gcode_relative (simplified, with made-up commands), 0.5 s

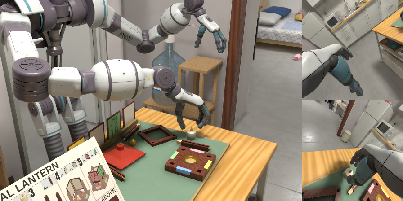R 736 38 78, 4 5 -100, 70 71 6, 46, tips 22 24 153, 34 91 154, 9 91 154. L 517 564 237, 0 0 -100, -100 0 0, 119, tips 21 14 152, 34 -129 154, 9 -130 154. Base. Camera 1347 -1025 734, -55 72 -41, 80 60 -1

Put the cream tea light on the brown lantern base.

T1 G91 G1 X0.2 Y-0.5 Z-17.7 A0.0 B0.0 C0.0 S45.6
